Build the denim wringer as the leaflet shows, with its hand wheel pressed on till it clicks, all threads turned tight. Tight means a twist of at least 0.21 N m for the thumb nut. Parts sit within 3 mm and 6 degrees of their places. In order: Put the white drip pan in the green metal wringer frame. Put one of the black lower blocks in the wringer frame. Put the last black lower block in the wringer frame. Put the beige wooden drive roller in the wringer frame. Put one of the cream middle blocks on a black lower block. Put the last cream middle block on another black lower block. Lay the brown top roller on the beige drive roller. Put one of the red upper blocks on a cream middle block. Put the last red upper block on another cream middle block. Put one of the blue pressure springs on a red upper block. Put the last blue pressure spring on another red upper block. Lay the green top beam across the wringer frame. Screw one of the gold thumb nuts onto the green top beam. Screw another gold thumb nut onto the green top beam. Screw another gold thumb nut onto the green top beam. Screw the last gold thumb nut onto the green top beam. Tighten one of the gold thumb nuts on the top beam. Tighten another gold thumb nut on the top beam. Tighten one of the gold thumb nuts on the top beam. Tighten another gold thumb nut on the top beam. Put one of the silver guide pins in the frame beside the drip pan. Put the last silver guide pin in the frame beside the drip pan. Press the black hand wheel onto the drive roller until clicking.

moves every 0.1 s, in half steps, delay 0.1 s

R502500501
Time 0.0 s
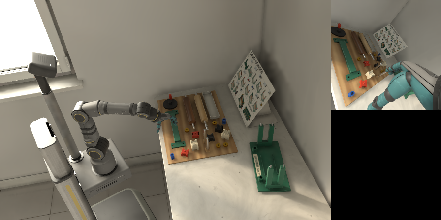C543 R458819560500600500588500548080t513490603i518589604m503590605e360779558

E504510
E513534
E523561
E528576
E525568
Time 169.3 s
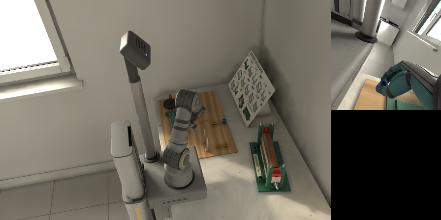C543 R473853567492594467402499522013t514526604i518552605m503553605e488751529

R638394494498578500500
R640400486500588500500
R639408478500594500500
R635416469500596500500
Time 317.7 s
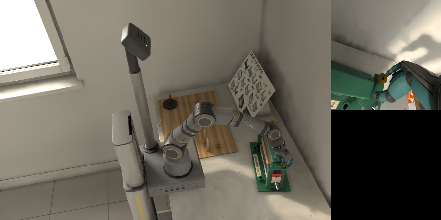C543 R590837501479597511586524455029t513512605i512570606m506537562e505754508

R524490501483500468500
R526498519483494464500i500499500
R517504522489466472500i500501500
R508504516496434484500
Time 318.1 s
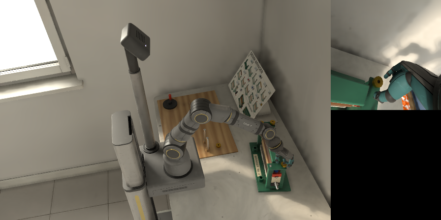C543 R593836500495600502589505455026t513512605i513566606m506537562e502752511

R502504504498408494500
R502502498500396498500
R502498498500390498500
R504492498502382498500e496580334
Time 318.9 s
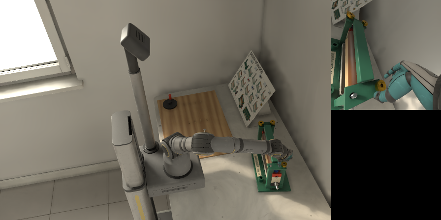C543 R594837502499600498577502564027t513512605i513567606m506537562e501766478

R500498498504382500500
R498502498504418500500
R498502500502456500500
R498500500500484500500
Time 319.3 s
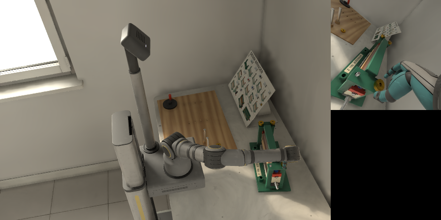C543 R594837501500600500528500596027t513512605i513567606m506537562e511783474

hold
R500500500
Rt499501500i500499500
R500504500t499505500i500495500
R500508500t500505500
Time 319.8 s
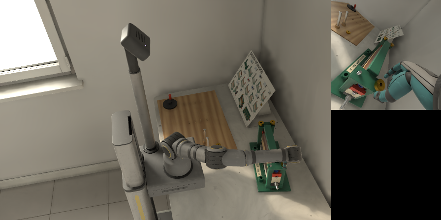C543 R594837501500600500524500597027t513512605i513566606m506537562e513784475

R500512500t500505500i500494500
R500514500t500504500i500494500
Rt500504500i500494500
R500506500t500505500i500494500
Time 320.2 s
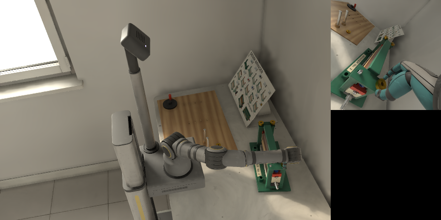C543 R594838501500600500524500597019t513517605i513561606m506537562e513785474

Rt500505500i500494500
Rt500505500i500499500
Rt501511497i502487496m500500499
Rt503527489i505472487m500500497
Rt505539479i508460476
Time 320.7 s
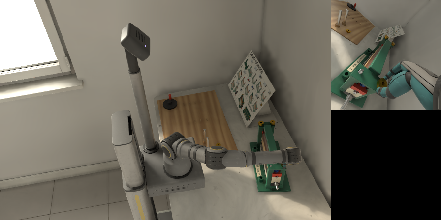C543 R594839501500600500524500597011t513523604i513555605m506537561e513785474

Rt506540477i509460474m500500497
Ri508460474m500500497
hold
R500500500500508500500m500500497
R500500500500520500500
R500500500500522500500
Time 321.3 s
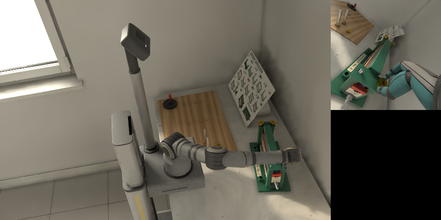C543 R594839501500600500524500597010t513524604i513555605m506537557e513785474

Rm500500498
hold
hold
Rt507539478m500501498
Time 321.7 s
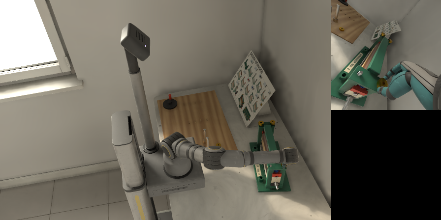C543 R594839501500600500533500594010t512524604i513555605m506537555e511783473

hold
R502500500500506500500
R502500500500518500500
R502500500500532500500
R500500500500542500500
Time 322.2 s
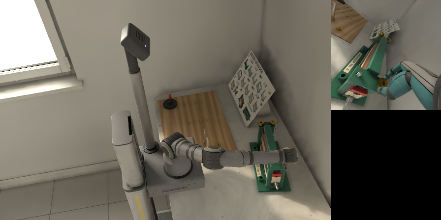C543 R594839501500600500538500592010t511524604i513555605m506538553e510782473

R500500500500546500500
R500498500500546500500
R502500500500546500500
R502500500500546500500
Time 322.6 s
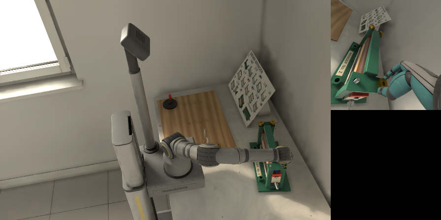C543 R594839501500600501559500580010t510524604i513555605m506538553e505777472

R502500500500548500500t510539477
R502498500500548500500
R502498500500548500500
R502498500498546500500
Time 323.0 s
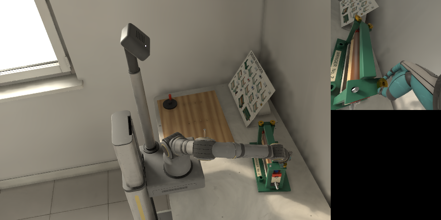C543 R594839501500600501576500565010t510524604i514555605m506538553e502770475

R502500500498546500500
R500500500500546502500
R500500500500544500500
R500498500500530500500
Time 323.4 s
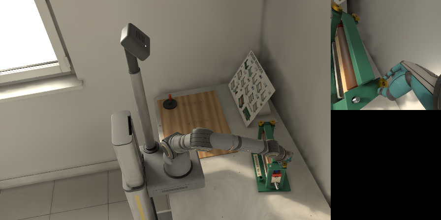C543 R594839502500600500591500541010t510524604i514555605m506538553e500763481

Rt511540477i508460475
hold
hold
hold
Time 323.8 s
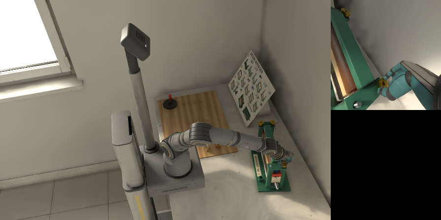C543 R594839501500600500595500532010t511524604i514555605m506538553e499759486

R500500500500516502500
R500500500500530502500
R500500500500544500500
R500500500500548500500
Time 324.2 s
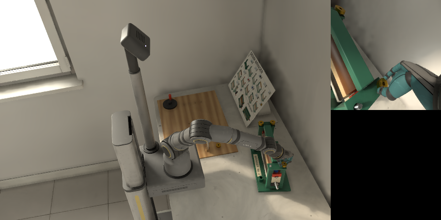C543 R594839501499600500597500523010t511523604i513555605m506538553e500758488

R500500498500548500500
R500500498500548500500t512540477i509460475
R500500498500550500500
R500498498498550500500
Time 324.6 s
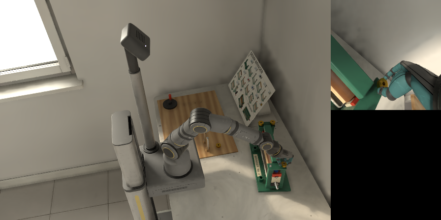C543 R594839501500600501600500497010t511523604i513555605m506538553e500753499

R500498498498550500500
R500498498498548500500
R500498498500540500500
R500498500500530500500
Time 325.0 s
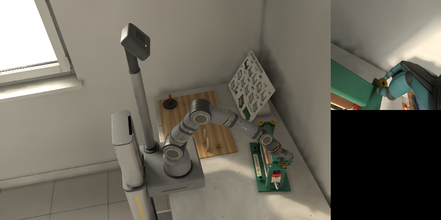C543 R594839501500600500596500471010t513523604i513555605m506538553e501751510

R500498500500522500500e504500516
R498500500500518500500
R498500500500518500500
R500498500500516500500
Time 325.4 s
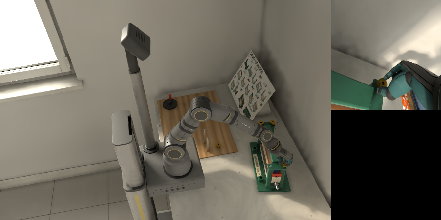C543 R594839501500600500591500459010t513523604i513555605m506538553e502751514

R500498500500512500500
hold
hold
hold
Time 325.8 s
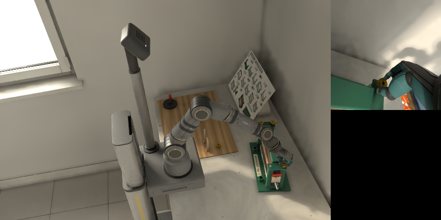C543 R594839501500600500589500454010t513523604i513555605m506538553e502752516

hold
R500498500500502502500t506523492i504478492
R500496500t501500500i500499500
R500492500t500499500i499501500
R500488502t499498500i497501500
R500484500498500500500i499501499
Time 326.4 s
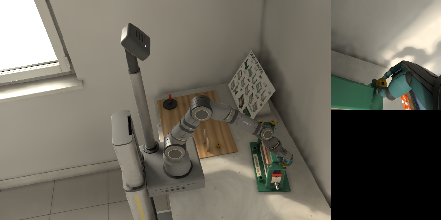C543 R594839501500600500588500453013t513521604i514557606m506538553e503752516

R500482500498494500500t500498499i499501499
R500490500500466500500t500492500i499508499m500499503
R500496500500434502500t500490500i499511500m500498506
R498500498500408502500t500493500i500507500m500498506
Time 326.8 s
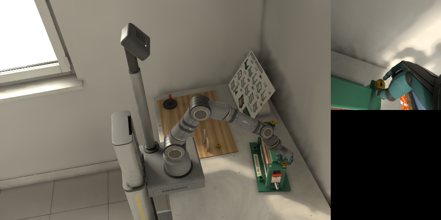C543 R594837502500600500589500455016t513520604i513558605m506538553e501751515

R500498498500396500500t500497500m499500506
R502496498502390498500
R504494498504384498500m500501503
R504492498504376496500e508592348
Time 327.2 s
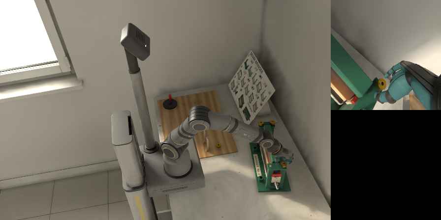C543 R593837502498600498600502508027t513512604i513567605m505537561e500753498

R502490496504372496500m500500501
R502492496504368496500
R500496496502368498500
R500500498502380500500
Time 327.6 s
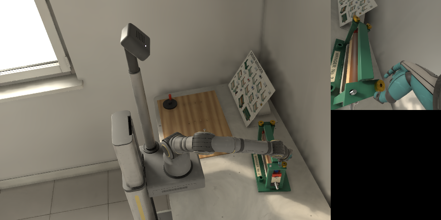C543 R594836502500600499571501570027t513512604i513567605m505537562e502768477

R498504498502418500500
hold
hold
hold
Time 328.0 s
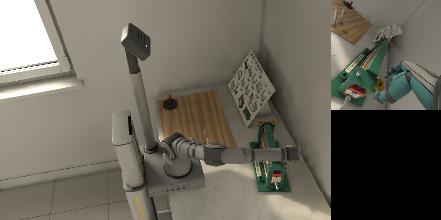C543 R594836501501600500526500597027t513512604i513567605m505537562e512781475

hold
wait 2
R502504500t500504500i500496500
R502508500t500505500i500495500
R502514500
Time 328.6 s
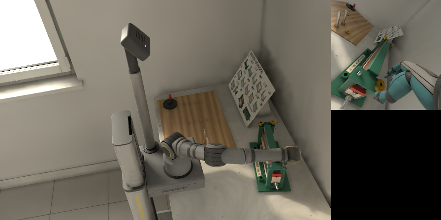C543 R594837501500600500525500597026t513512604i513566605m505537562e512781476

R502514500t500504500i500496500
Rt500504500i500496500
Ri500496500
R500502500t500503500i500496500
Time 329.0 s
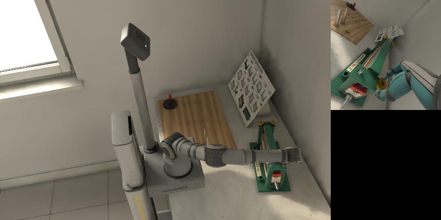C543 R594839501500600500525500597018t513518604i513561605m505537562e513782476

Rt500503500i500496500
Rt500503500i500496500
Rt500504500i499500500
Rt500506499i501493499
Rt502522492i504477491m500500498
Rt504536483i507464481m500500497
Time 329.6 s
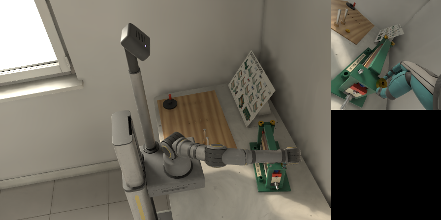C543 R594839501500600500525500597013t513522604i513557605m505537562e513782475

Rt505539479i507461476
R500498500500510500500t505539478m500500497
R500498500500520500500t505539478i508461476
R500498500500520500500m500500497
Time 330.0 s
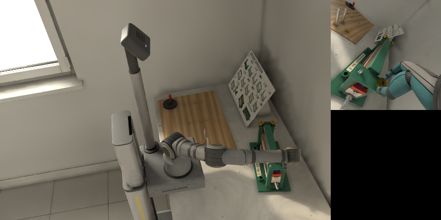C543 R594839501500600500527500596009t513524604i513555605m505537559e513782475

hold
hold
Rm500500498
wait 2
R502500500500516500500m500500498
